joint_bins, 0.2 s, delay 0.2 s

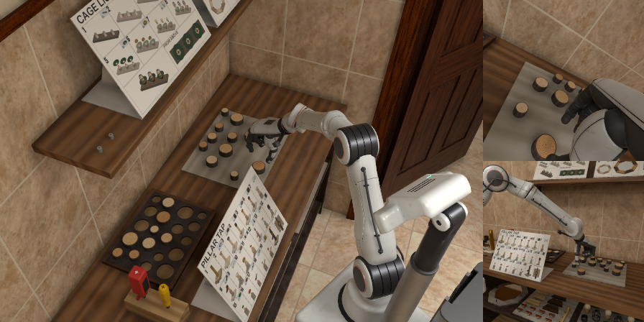R joints 27 39 88 42 34 -83, 737 -221 104, 3 4 -100, 99 13 4, 39, tips 21 25 177, 21 109 178, 9 62 105, -14 57 94, -30 56 85. Torso joints 536. Base. Camera -177 746 1523, 49 -46 -74, -68 -73 1

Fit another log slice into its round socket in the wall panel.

128 128 128 128 128 128 74 128 128 128 128 128 128 128 128 128 128 128 128 128 128 128 128 128 128 128
